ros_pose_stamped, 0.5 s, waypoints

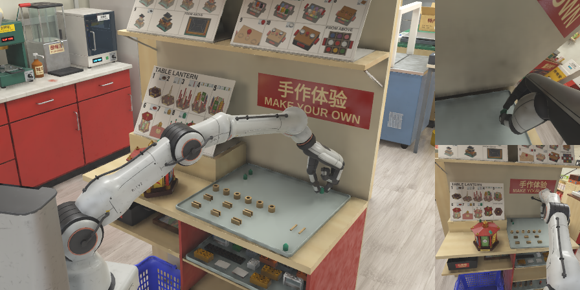R 666 -607 53, -1 1 -100, 33 -94 -1, 0, tips 22 50 176, 23 82 178, 9 62 94, -14 58 83, -30 58 75. Base. Camera -814 -572 831, 90 21 -39, 22 -97 0
pose: {position: {x: 0.6658, y: -0.6074, z: 0.0527}, orientation: {x: -0.986, y: -0.168, z: 0.003, w: 0.006}}
gripper: {position: 0.0003}
thumb: {thumb_x: 0.0216, thumb_y: 0.0503, thumb_z: 0.1761}
index: {index_x: 0.0227, index_y: 0.0822, index_z: 0.1776}
middle: {middle_x: 0.0094, middle_y: 0.0617, middle_z: 0.0940}
ring: {ring_x: -0.0139, ring_y: 0.0577, ring_z: 0.0831}
little: {little_x: -0.0302, little_y: 0.0578, little_z: 0.0753}
base: {forward: 0.0000, left: 0.0000, turn_left: 0.000}

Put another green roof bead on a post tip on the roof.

pose: {position: {x: 0.6649, y: -0.6004, z: 0.0599}, orientation: {x: -0.986, y: -0.168, z: 0.004, w: 0.004}}
gripper: {position: 0.0000}
thumb: {thumb_x: 0.0225, thumb_y: 0.0622, thumb_z: 0.1723}
index: {index_x: 0.0244, index_y: 0.0708, index_z: 0.1739}
middle: {middle_x: 0.0094, middle_y: 0.0627, middle_z: 0.0896}
ring: {ring_x: -0.0142, ring_y: 0.0603, ring_z: 0.0798}
little: {little_x: -0.0302, little_y: 0.0587, little_z: 0.0728}
base: {forward: -0.0005, left: -0.0002, turn_left: 0.000}
